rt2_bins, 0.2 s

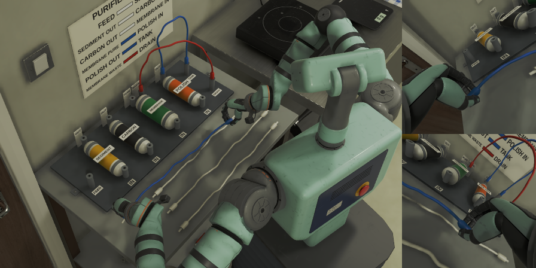R 433 -55 67, 4 18 -98, 98 19 7, 10, tips 13 30 104, 17 53 105, 3 52 105. L 323 406 67, 15 -11 -98, -92 -38 -10, 10, tips 12 -29 104, 17 -52 105, 3 -51 105. Base. Camera -406 698 1411, 50 -37 -78, -58 -81 2

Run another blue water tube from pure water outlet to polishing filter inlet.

0 130 124 146 167 130 119 255 128 128 128 128 128 128 128 128 128 146 123 146 96 106 144 255 128 128 128 128 128 128 128 128 128 128 128 128
